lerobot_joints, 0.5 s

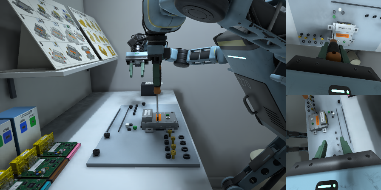R joints 107 49 -59 90 -67 84 -49, 555 -199 183, 0 66 -75, 100 1 1, 42. L joints 146 23 -99 103 113 -87 71, 456 61 192, 1 0 -100, -12 -99 0, 33. Torso joints 362. Base. Camera 451 759 308, 8 -97 -23, -100 -7 -4
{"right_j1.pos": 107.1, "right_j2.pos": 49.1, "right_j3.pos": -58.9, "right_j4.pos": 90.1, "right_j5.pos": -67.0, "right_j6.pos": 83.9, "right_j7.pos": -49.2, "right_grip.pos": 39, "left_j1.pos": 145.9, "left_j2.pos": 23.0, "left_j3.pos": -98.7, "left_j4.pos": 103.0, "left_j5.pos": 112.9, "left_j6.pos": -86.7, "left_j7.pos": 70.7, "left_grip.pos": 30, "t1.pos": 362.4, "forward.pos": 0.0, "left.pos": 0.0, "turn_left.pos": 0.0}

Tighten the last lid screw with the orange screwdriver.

{"right_j1.pos": 106.9, "right_j2.pos": 49.1, "right_j3.pos": -59.0, "right_j4.pos": 90.1, "right_j5.pos": -67.1, "right_j6.pos": 83.8, "right_j7.pos": -49.4, "right_grip.pos": 39, "left_j1.pos": 150.4, "left_j2.pos": 22.2, "left_j3.pos": -105.0, "left_j4.pos": 103.3, "left_j5.pos": 116.4, "left_j6.pos": -81.4, "left_j7.pos": 113.8, "left_grip.pos": 0, "t1.pos": 363.8, "forward.pos": 0.0, "left.pos": 0.1, "turn_left.pos": 0.0}
